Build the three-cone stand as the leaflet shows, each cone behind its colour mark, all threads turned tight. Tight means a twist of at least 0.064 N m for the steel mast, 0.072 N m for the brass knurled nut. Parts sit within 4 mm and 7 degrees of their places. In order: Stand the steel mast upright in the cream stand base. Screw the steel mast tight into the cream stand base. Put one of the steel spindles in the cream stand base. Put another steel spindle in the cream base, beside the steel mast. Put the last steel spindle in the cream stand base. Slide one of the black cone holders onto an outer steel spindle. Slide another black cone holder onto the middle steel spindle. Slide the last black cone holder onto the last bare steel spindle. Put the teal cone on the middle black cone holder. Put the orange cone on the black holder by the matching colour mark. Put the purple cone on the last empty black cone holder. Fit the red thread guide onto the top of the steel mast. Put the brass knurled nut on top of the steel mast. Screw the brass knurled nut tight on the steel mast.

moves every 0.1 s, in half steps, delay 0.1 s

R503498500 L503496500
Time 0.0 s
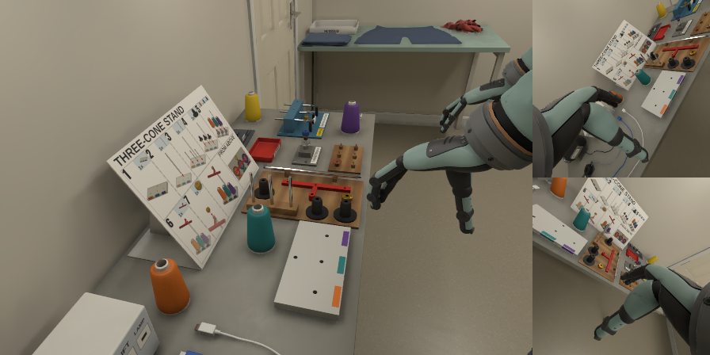C534 R600585413500600500417500556081t513490603i520589604m505590605e663597382 L542567331500600500583500444080t513510603i520411604m505410605e561571262

hold
Li501500500
Lm501500500
Li502500500m502500500
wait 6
Ri501500500
Rm501500500
Ri502500500m502500500
hold
hold
hold
hold
hold
R503504500e508506520 L503504500e481470471
R503518500e519520553 L504518502e456424432
R501534501e524534576 L503534500e452406425
R501544501e527536584 L500544500e462420442
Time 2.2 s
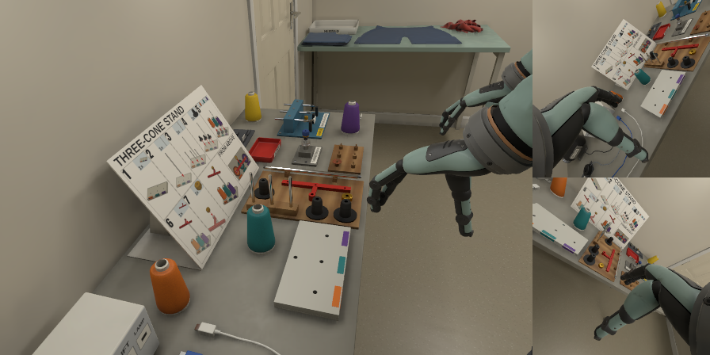C534 R600588413500600500417500556081t513490603i520589604m505590605e665599387 L543569331500600500583500444080t513510603i520411604m505410605e557563255

R501546501e528530589 L500544500e474438461
R503540500e520524577 L503538500e482452475
R504526499e496532537 L504524499e485462487
Re487524507 Le492464491
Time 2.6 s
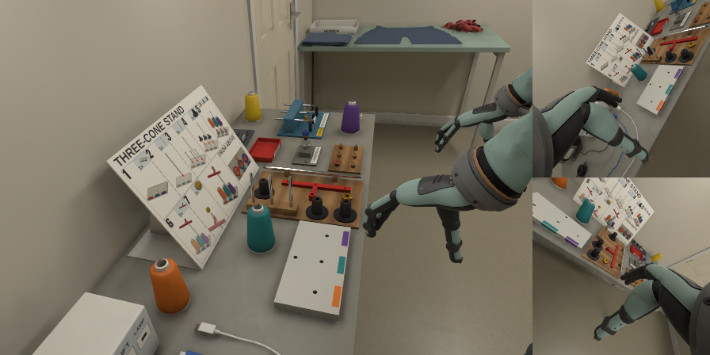C534 R600598413501600500417500556081t513490603i520589604m505590605e671605405 L542580332500600500583500444080t513510603i520411604m505410605e551550246

R503496500
hold
hold
hold
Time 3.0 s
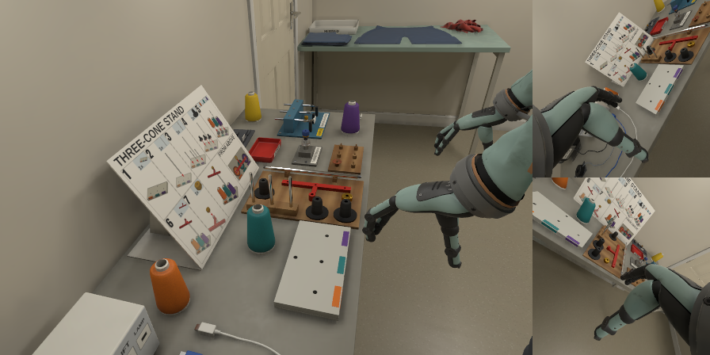C534 R600599413500600500417500556081t513490603i520589604m505590605e669609406 L542581331500600500583500444080t513510603i520411604m505410605e550545244

hold
B505497504
B514491511
B525484520
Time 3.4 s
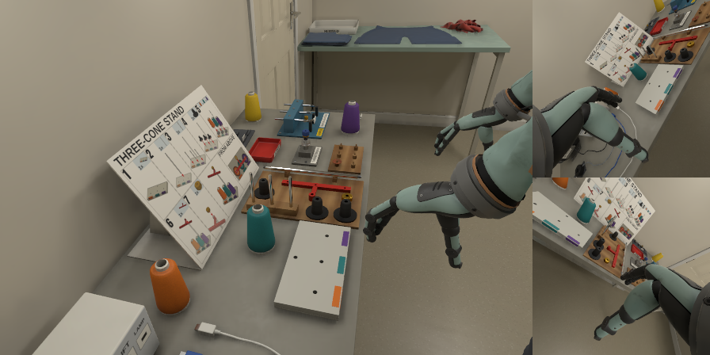C534 R599599413500600500417500556081t513490603i520589604m505590605e669608407 L542581331500600500583500444080t513510603i520411604m505410605e550545245

B535479528
B544474534
B550471538
B553469541
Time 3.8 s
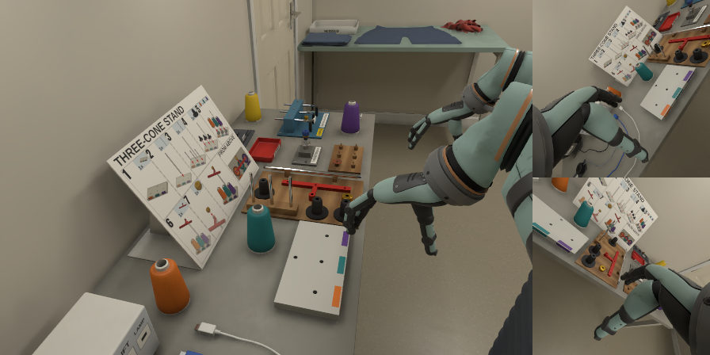C534 R585599423500600500413500549081t513490603i520589604m505590605e655608423 L535581337500600500587500451080t513510603i520411604m505410605e549545252

B554469542
B552470541
B548472538
B542475534
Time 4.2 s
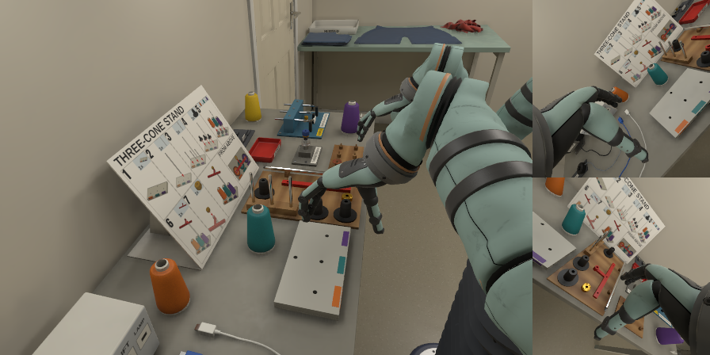C534 R560600438500600500407500538081t513490603i520589604m505590605e630608445 L521581346500600500593500462080t513510603i520411604m505410605e547545262

B534480527
B524485519
B514492511
hold
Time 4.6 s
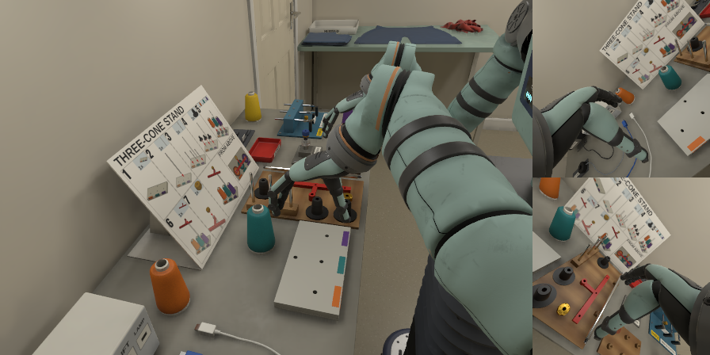C534 R542600446501600500404501530081t513490603i520589604m505590605e612609458 L511581351500600500596500470080t513510603i520411604m505410605e545545269

hold
hold
hold
hold
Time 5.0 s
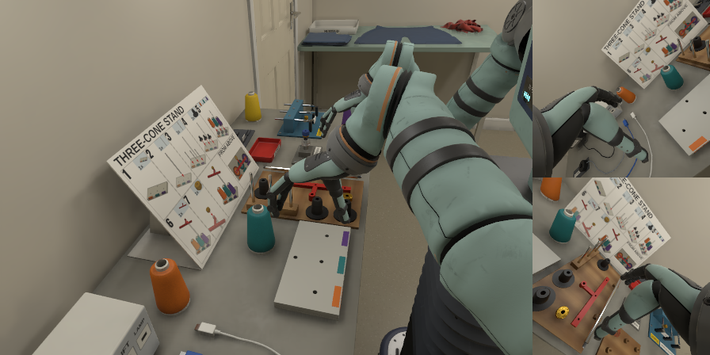C534 R542599444500600500404500529081t513490603i520589604m505590605e611609459 L512581349500600500596500471080t513510603i520411604m505410605e544545269

hold
hold
hold
hold
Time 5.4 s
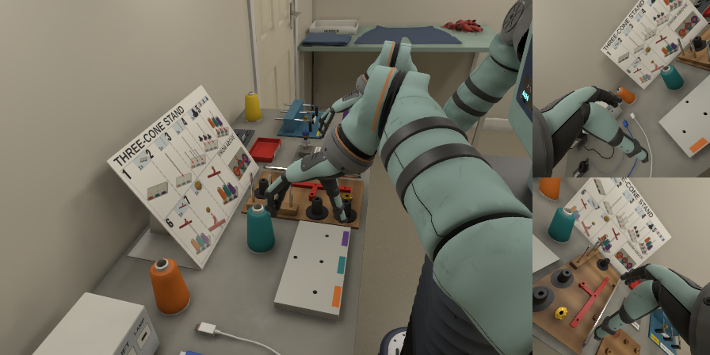C534 R541600445501600500404501529081t513490603i520589604m505590605e610608459 L511581350500600500596500471080t513510603i520411604m505410605e544545269

hold
E503507
E514527
E526552
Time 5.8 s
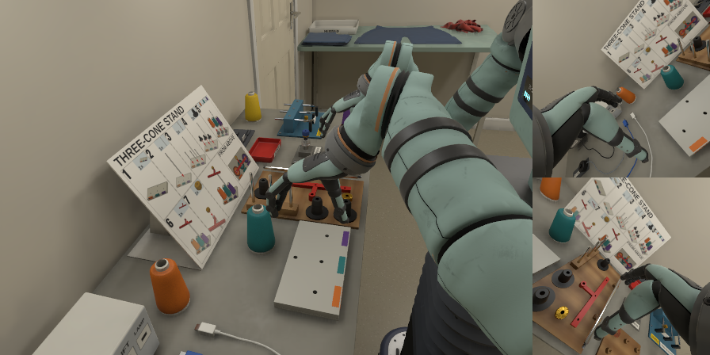C534 R542599445500600500404500529081t513490603i520589604m505590605e610608459 L511581350500600500596500471080t513510603i520411604m505410605e544545269

E534567
E531561
hold
hold
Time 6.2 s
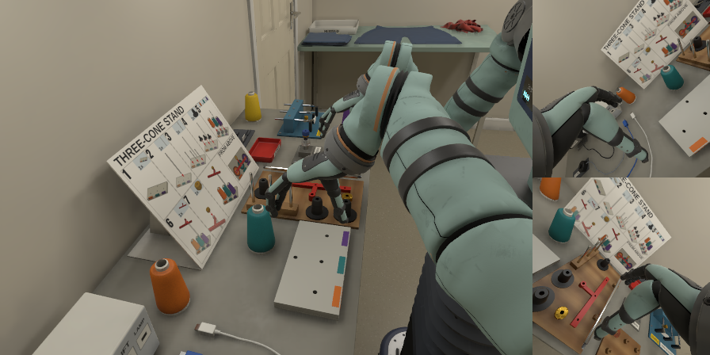C534 R542599445500600500404500529081t513490603i520589604m505590605e610608459 L511581350500600500596500471080t513510603i520411604m505410605e544545269

hold
hold
hold
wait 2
R496506507500484500500t500504501i500493501m500496500 L505504488500514500500t500496501i500507501m500504500
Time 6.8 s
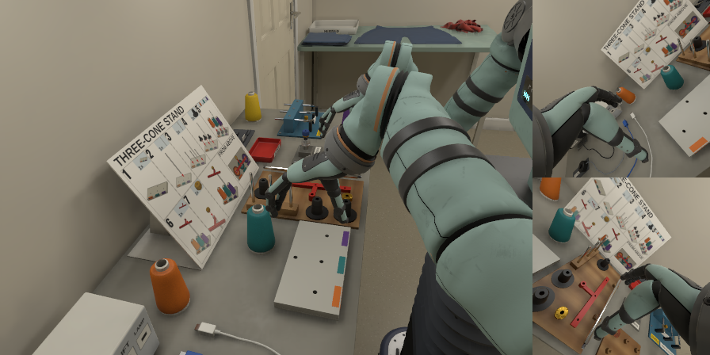C534 R542599445500600500404500529081t513490603i520589604m505590605e610608459 L511581350500600500596500471080t513510603i520411604m505410605e544545269

R490516516498468501500t500509501i500487501m500490500 L509512474500526500500t500491501i500508501m500510500
R489520518498464501500t500511501i500486501m500488500 L510512470500532500500m500512500
R489520518498462501500t500513500i500489500m500488500 L509512468500532500500t500494500i500505500m500505500
R489520518498462499500t500511500i500489500m500488500 L509514468500532500500t500495500i500505500m500504500
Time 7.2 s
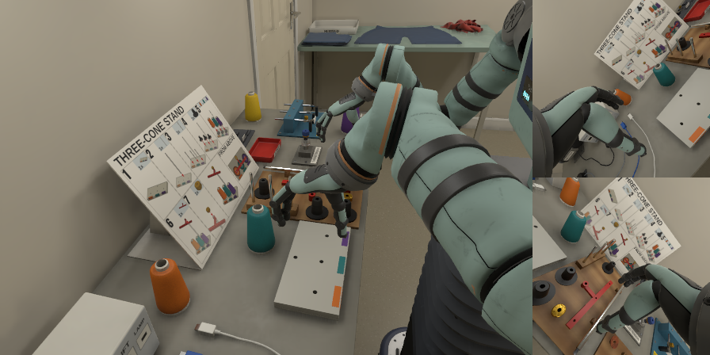C534 R539603447501600500401501511069t513497605i520577606m505581605e614606469 L512583346500600500590500456072t513503605i520419605m505419605e552543263

R488520516498462499500t500512500i500489500m500488500 L509514468500534500500t500494501i500503500m500503500
R488520516498462501500t500513500i500489500m500488500e508494514 L509514468500534500500t500481500i500509500m500510499
R487520519498462501500t500512500i500489500m500488500e505496509 L509514468500532500500t500495500i500502500m500502500
R487520519500462500500t500510500i500494500m500490500 L509514468500532500500t500503499i500499500m500499500
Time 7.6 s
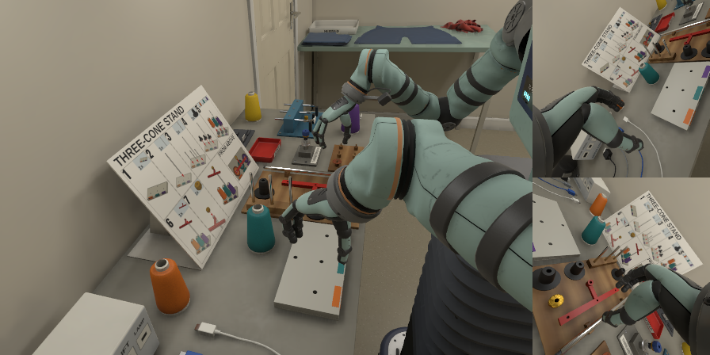C534 R536608451502600499402501481042t513511605i520564606m505567605e617603475 L514587338500600500576500435058t513495605i520424605m505425605e562536256

R489520518500462500500t500503500i500496500m500495500 L509514468500534500500
R488522516498462501500t500503500m500497500 L509514468500534500500
R488520516498462501500t500503499i500497499m500498499 L508514470501532502500t500503500
R488520516500464500500t501513497i499493498m500493498 L508514470499530502500
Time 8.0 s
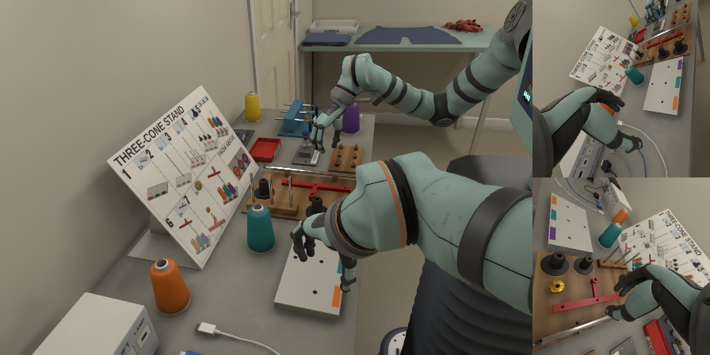C534 R533613454502600498411501454026t513519605i520558606m505558605e616601478 L515591331501600500557500418060t513497604i520423605m505424605e568528254

R487520519500464500500t500502500i500498500m500499500e478492503 L508510472498528501500
R488520516498462501500t501509498i500496499m500496499e473492500 L506504484500518500500
R488520516498462501500t499495501i501504501m500503501e471488502
R489520518500462500500e468484504
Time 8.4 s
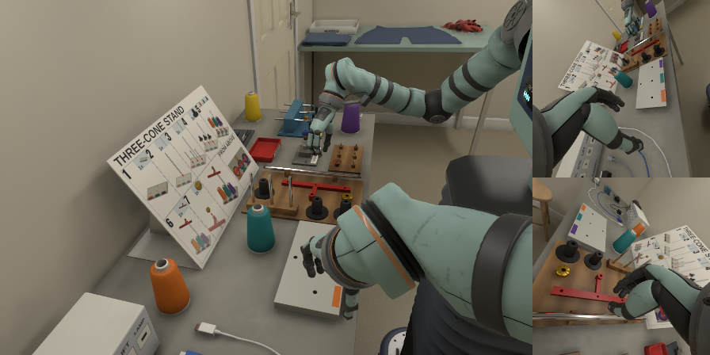C534 R530618458503600498428501430015t513526604i520553605m505554605e611599479 L516594326500600500541500409062t513498604i520423605m505424605e571524254

R488520516500462500500
R488520516500462500500
R488518516500464500500
R488516516500464500500
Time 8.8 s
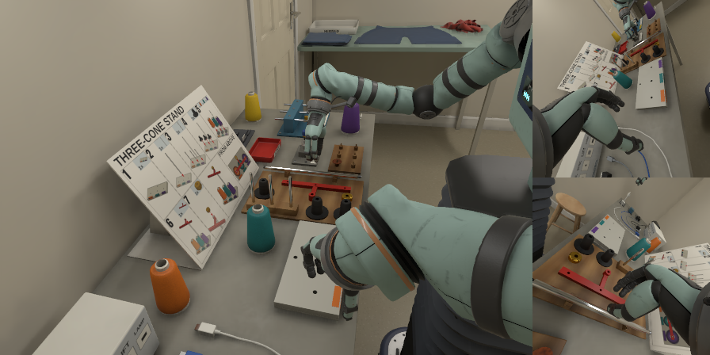C534 R527623462504600498452500413022t513522604i520557605m505557605e604595480 L516594326500600500541500409062t513498604i520423605m505424605e571524254

R489516514500468500500
R494508508500482500500
hold
R504496501500500500500
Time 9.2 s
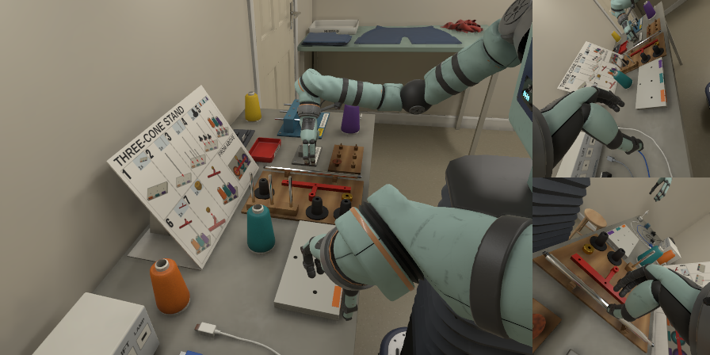C534 R524627464505600498472500404022t512522604i520557605m505557605e597591479 L516594326500600500541500409062t513498604i520423605m505424605e571524254

R504498501
hold
hold
R502496501 L504496501
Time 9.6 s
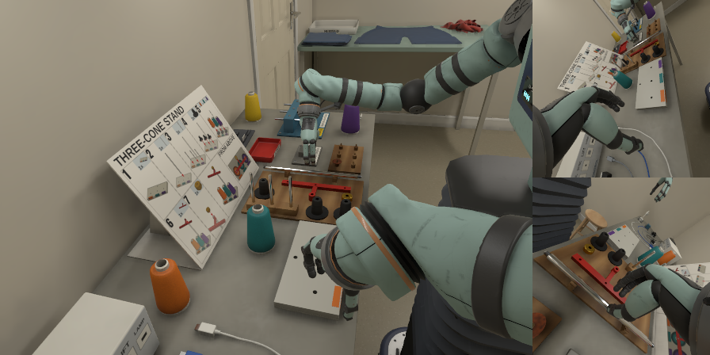C534 R525627464505600498472500404022t512522604i520557605m505557605e597591479 L516594326500600500541500409062t513498604i520423605m505424605e571524254

L504494501
hold
hold
hold
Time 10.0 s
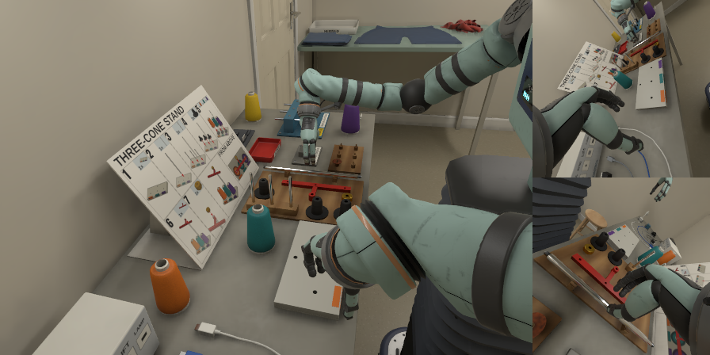C534 R525627464505600498472500404022t512522604i520557605m505557605e597591480 L517593326500600500541500409062t513498604i520423605m505424605e571524254

R499520498
R499542496
R501544496
R502536499
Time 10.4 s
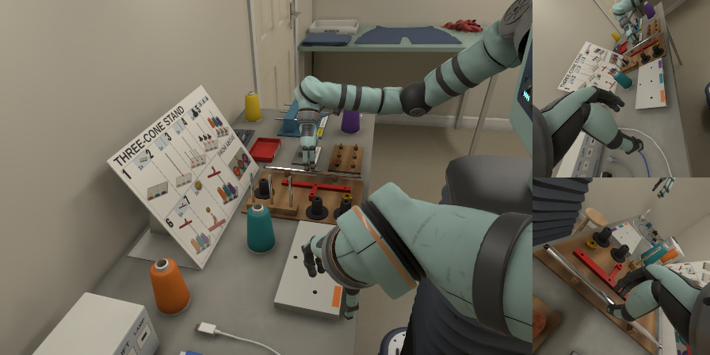C534 R524633464505600498472500404022t512522604i520557605m505557605e597593478 L517593326500600500541500409062t513498604i520423605m505424605e571524254

R502520499
hold
hold
hold
hold
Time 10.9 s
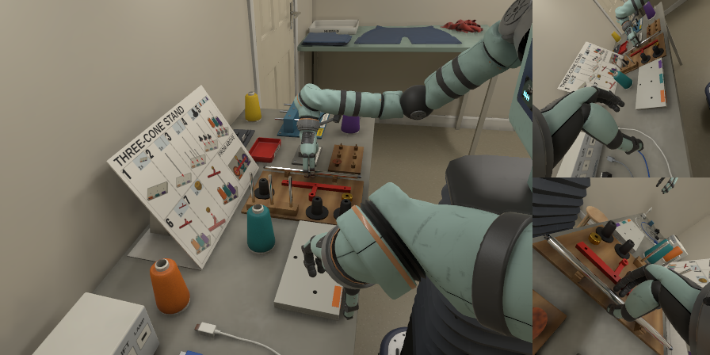C534 R524637464505600498472500404022t512522604i520557605m505557605e597594476 L517593326500600500541500409062t513498604i520423605m505424605e571524254

hold
R502496501
hold
R502496501500498500500
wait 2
Rt500503500i500497500m500497500
R502498499t500505500i500495500m500495500
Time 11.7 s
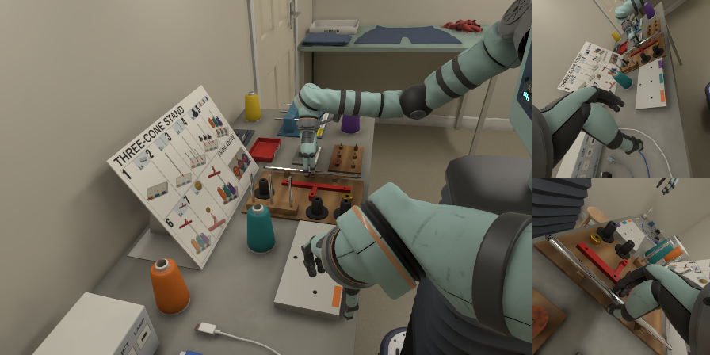C534 R524637464505600499473500404022t512522604i520557605m505557605e597594476 L517593326500600500541500409062t513498604i520423605m505424605e571524254

Ri500495500
R502496499t500504500i500494500m500495500
R502488499t500503500i500495500m500495500
R502478499t500503500e498500499
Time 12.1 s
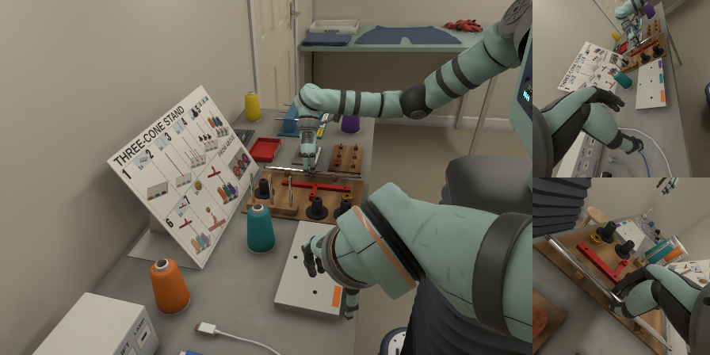C534 R524637464505600499473500404011t513527604i520551606m505551605e597594476 L517593326500600500541500409062t513498604i520423605m505424605e571524254

R502474501t500504500
R502478501500502500500t501506499i499496499m500497499
R502486501t501513495i498493497m500493497
R502494499500500500500t500501500i500499500m500499500
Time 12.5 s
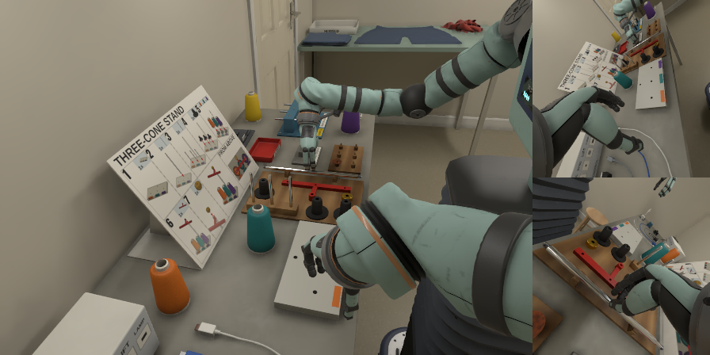C534 R524632464505600499472500404002t513532604i520547605m505547605e597594477 L517593326500600500541500409062t513498604i520423605m505424605e571524254

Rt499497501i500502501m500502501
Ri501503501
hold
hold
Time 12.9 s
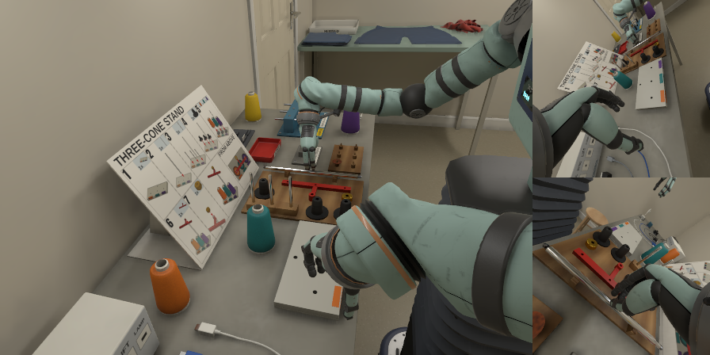C534 R524632464505600499472500404003t512531604i520547605m505547605e597593477 L517593326500600500541500409062t513498604i520423605m505424605e571524254

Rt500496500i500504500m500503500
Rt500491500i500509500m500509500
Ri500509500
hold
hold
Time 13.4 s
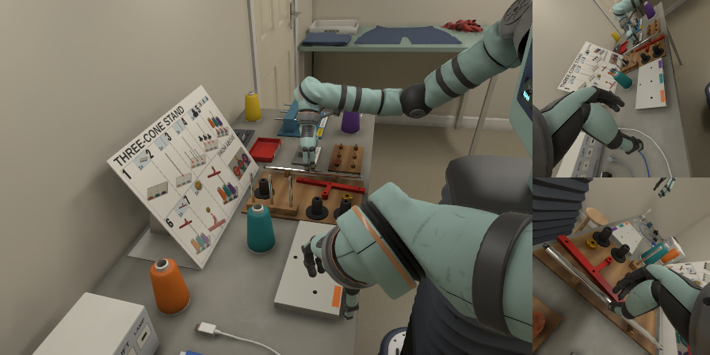C534 R524632464505600499472500404017t512525604i520554605m505554605e597593477 L517593326500600500541500409062t513498604i520423605m505424605e571524254

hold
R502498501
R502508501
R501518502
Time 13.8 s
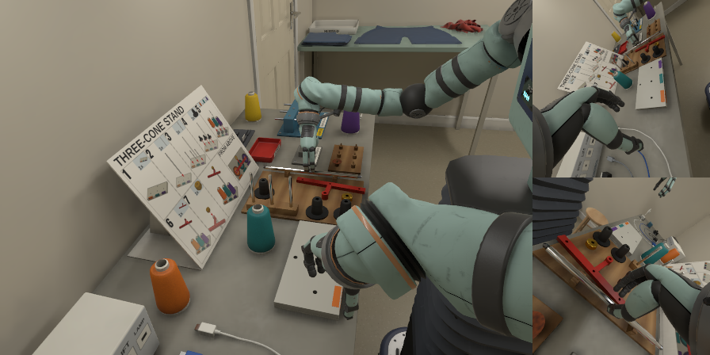C534 R524632464505600499472500404022t512522604i520557605m505556605e597593477 L517593326500600500541500409062t513498604i520423605m505424605e571524254

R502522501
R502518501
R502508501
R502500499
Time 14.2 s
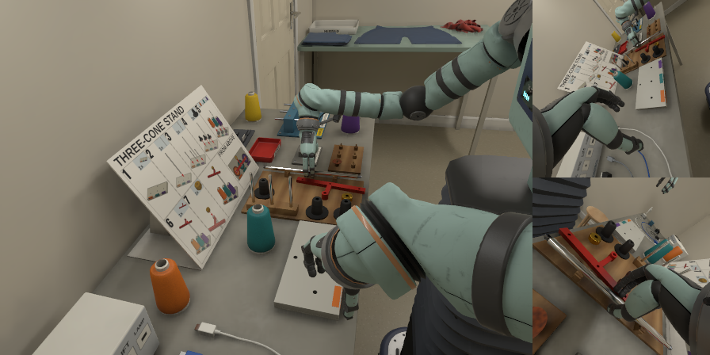C534 R524637464505600499472500404022t512522604i520557605m505556605e597594475 L517593326500600500541500409062t513498604i520423605m505424605e571524254

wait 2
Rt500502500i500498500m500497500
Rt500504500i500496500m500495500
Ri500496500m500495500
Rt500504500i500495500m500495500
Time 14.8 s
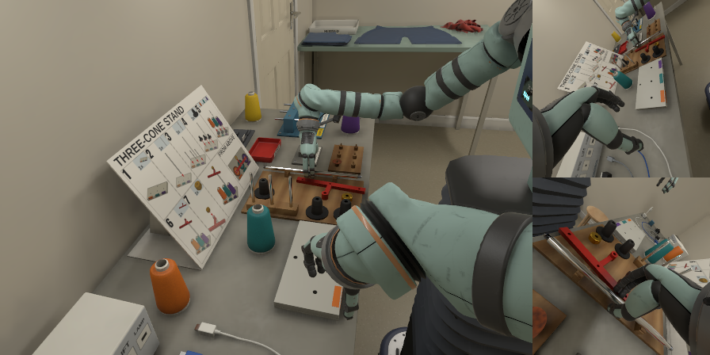C534 R524637464505600499472500404018t512524604i520555605m505554605e597594475 L517593326500600500541500409062t513498604i520423605m505424605e571524254

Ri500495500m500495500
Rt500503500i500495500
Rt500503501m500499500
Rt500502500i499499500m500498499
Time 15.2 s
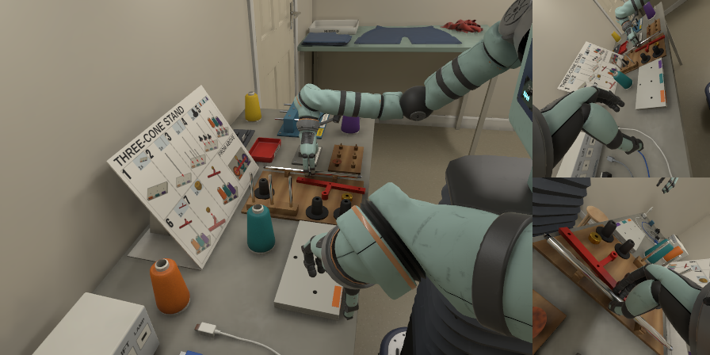C534 R524637464505600499472500404010t513527604i520550605m505549606e597594475 L517593326500600500541500409062t513498604i520423605m505424605e571524254

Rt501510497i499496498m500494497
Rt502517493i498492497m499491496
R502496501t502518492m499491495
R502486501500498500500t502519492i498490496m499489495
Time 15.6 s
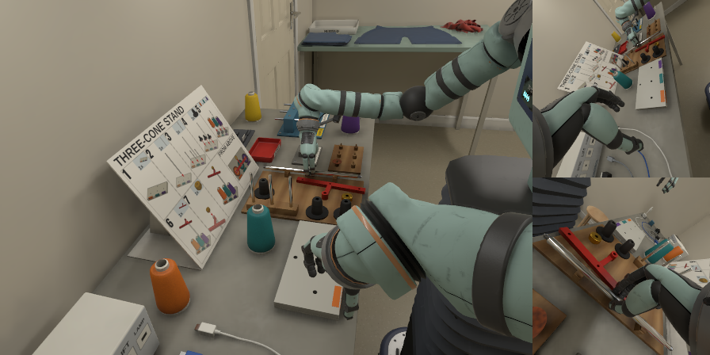C534 R524637464505600499472500404007t513529604i520549605m506548605e597594475 L517593326500600500541500409062t513498604i520423605m505424605e571524254

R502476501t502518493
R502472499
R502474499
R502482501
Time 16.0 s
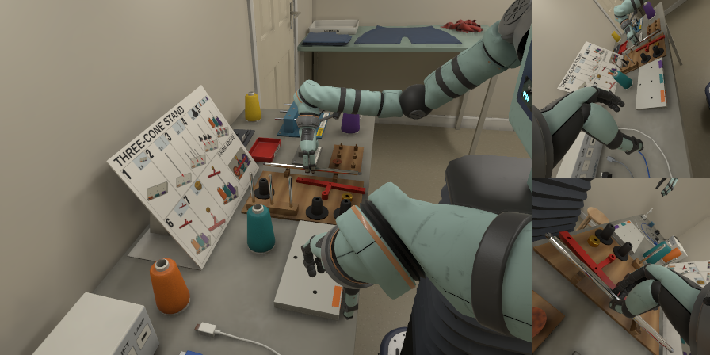C534 R524634464505600499473500404006t513529604i519548605m505548605e597594476 L517593326500600500541500409062t513498604i520423605m505424605e571524254

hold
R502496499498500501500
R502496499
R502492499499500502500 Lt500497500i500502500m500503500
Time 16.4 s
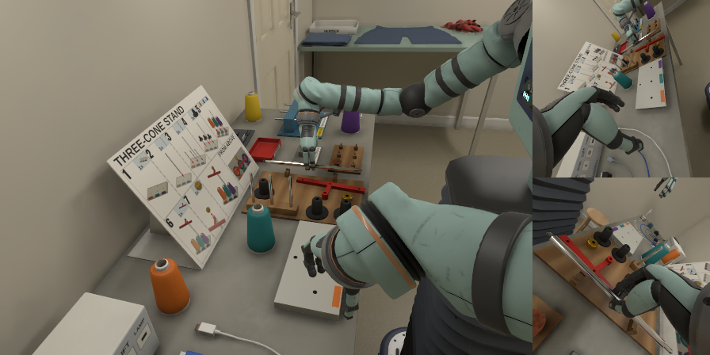C534 R524632464505600499473500404006t513529604i519548605m505548605e597593477 L517593326500600500541500409062t513498604i520423605m505424605e571524254

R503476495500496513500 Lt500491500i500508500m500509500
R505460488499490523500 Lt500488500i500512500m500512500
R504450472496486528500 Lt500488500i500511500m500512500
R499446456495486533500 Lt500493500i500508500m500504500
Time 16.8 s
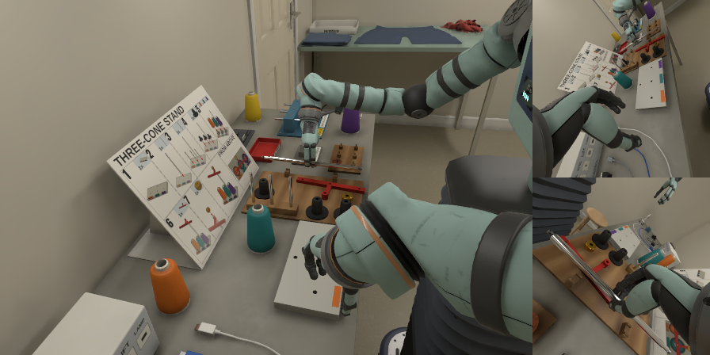C534 R524628462496600498477497403006t513529604i519548605m505548605e599594478 L516593326500600500541500409048t513491605i520430605m505431605e571524254

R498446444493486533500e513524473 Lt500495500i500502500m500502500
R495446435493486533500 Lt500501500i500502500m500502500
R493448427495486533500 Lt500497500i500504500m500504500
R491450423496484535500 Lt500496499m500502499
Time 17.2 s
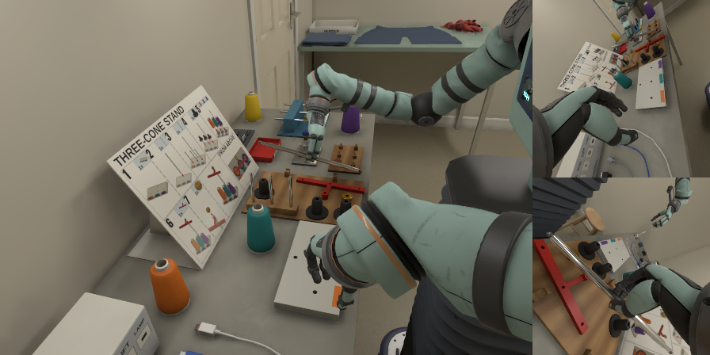C534 R522617450472596492489489401006t513529604i519548605m505547605e603599473 L517593326500600500541500409035t513484605i520437605m505437605e571524254

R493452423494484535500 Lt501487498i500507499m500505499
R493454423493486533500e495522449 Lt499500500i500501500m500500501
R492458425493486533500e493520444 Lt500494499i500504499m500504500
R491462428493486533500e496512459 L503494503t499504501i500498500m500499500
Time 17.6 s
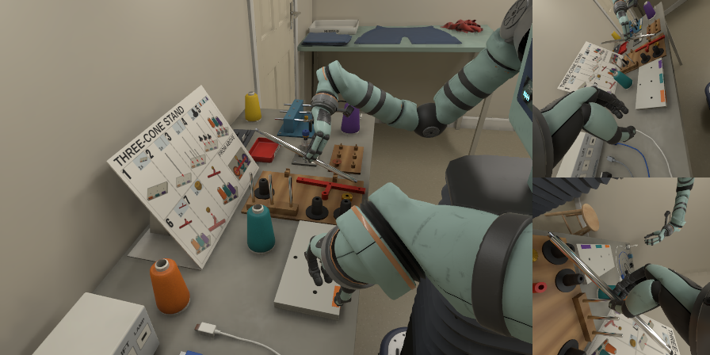C534 R519606433449585485504484401006t513529604i519548605m505547605e602604464 L517593326500600500541500409022t513477604i520443605m505441605e571524254

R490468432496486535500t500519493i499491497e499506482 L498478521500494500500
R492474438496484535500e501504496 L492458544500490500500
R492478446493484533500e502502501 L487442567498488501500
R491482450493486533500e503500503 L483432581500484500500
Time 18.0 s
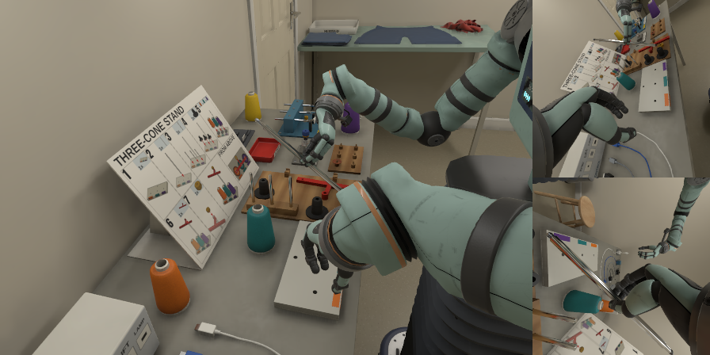C534 R516599417432569475519484403006t513529604i520548605m506547605e602606458 L515589330500600500544500410027t512480604i520441605m505440605e568527254

R492490454494486535500t501518493i498492497m499491496e505502496 L481428583501482502500
R493496456494486535500e506504492 L482426585501482502500
R494500458494486535500t501516494i498493498e503502497 L482424585500484500500
R494504460496484535500m499492496e501500502 L482424585500484500500
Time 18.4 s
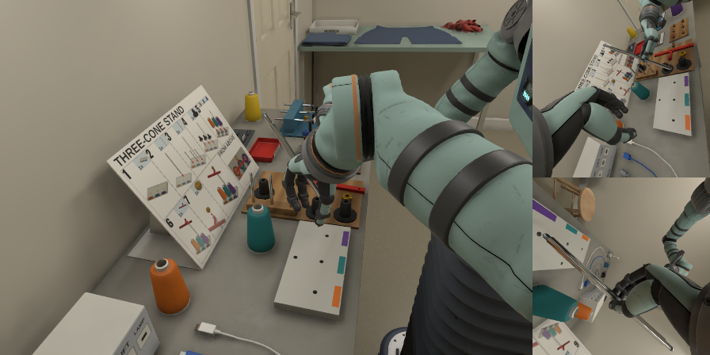C534 R513596406419548465533487407006t512529604i520548605m505548605e603606457 L511575348500600499555500416028t512481604i520441605m505440605e553538262

R492510461496484535500t500515494e497498503 L484426584502482501500
R492514459495486533500t500514495m500493497e494498500 L486428586502482501500
R494516454495486533500i499494497e491498492 L494440590501482502500
R495518447495486533500e487498485 L502456589501482502500
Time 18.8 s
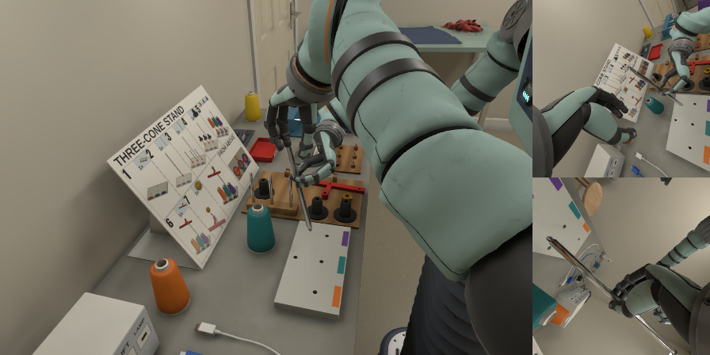C534 R510598396415525454546494411007t513529604i520548606m505547605e602606457 L507559367501600500565499424028t512481604i520441605m505440605e535535279

R494518452495488526500e483496484 L510476574501484502500
R497514461498492520500t500515494m499492496e484496488 L514494554502488501500
R499504477t500518493i499492497m499491495 L513498528502494501500
R502498493t501519493i499491497m499490495 L507498508
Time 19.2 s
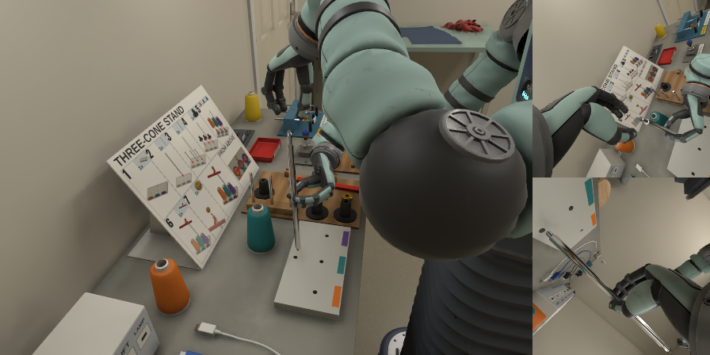C534 R509602385416505446554502416007t513529604i520548605m506548606e599606454 L507554383500600499574500432028t512481604i520441605m505440605e526530296

hold
L504498499500500500500
hold
Rt500517493i498492497m499491496 L502500501
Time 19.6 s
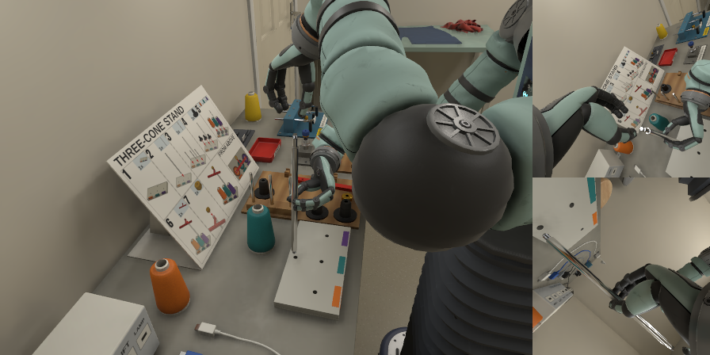C534 R509602384416505446554502416006t513529604i521548605m505547605e599605454 L508554384500600500574500433028t512481604i520441605m505440605e526530297

L506522500
L511546497
Rt500516494i498493498 L510562497
L506568498
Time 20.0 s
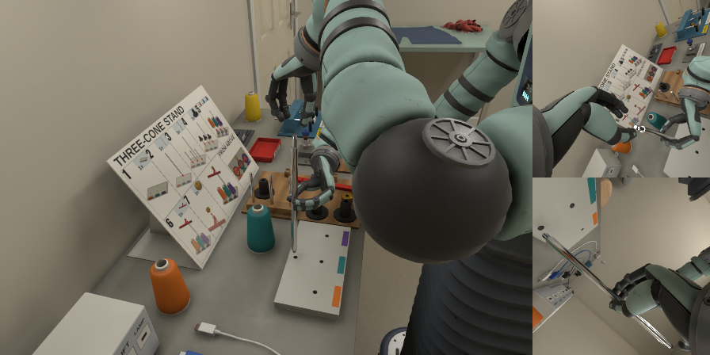C534 R508602384416505446554502416006t512529604i521548605m505548606e599605454 L509560384500600500574500433028t512481604i520441605m505440605e526533296

L502562501
L502548501
Rt501515494i499492497m500491496 L502526501
Rt501514495m500492496 L502506501
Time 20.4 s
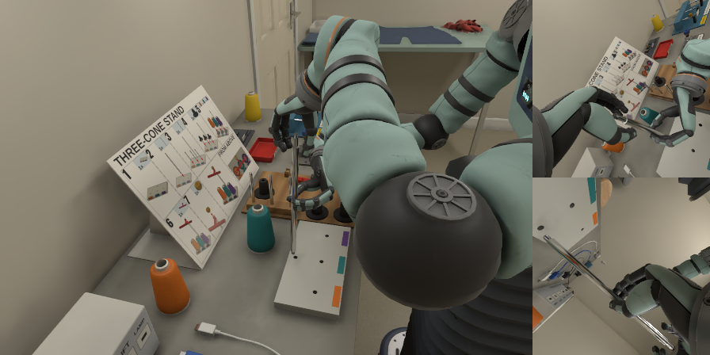C534 R508602384416505446554502416006t512529604i520548606m505548606e599605454 L509574384500600500574500433028t512481604i520441605m505440605e526542294

Ri499493497
hold
Lt501493500i498504500m498504501
Lt501493501i499504501
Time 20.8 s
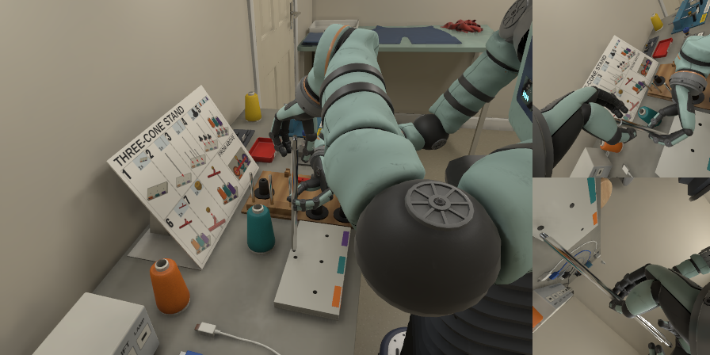C534 R508602384416505446554502416006t512529604i521548605m506548606e599605454 L509575384500600500574500433028t512481604i520441605m505440605e527543294

Rt501516494i498493497m499491496 Lm498504501
Lt501493500i500504500m499504501
Li500504500m500504500
Rt501518493i498491497m498490495 Li499504500m500505500
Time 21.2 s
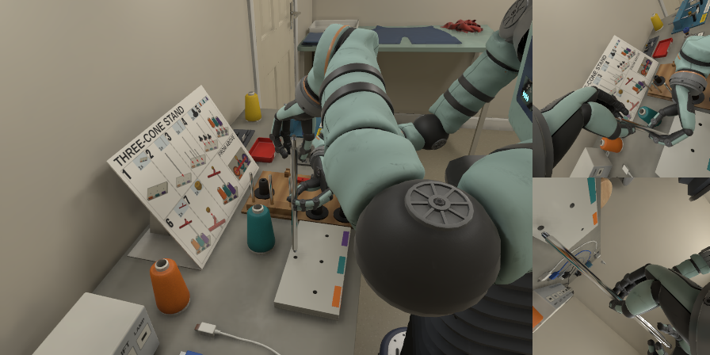C534 R508602384416505446554502416006t513529604i520548605m506548606e599605454 L509575384500600500574500433016t513474605i519445606m503444606e527543294

Li499504500m500505500
Li499504500m500505500
Rm500490495 Li500504500m500505499
Lt500499500i500505500
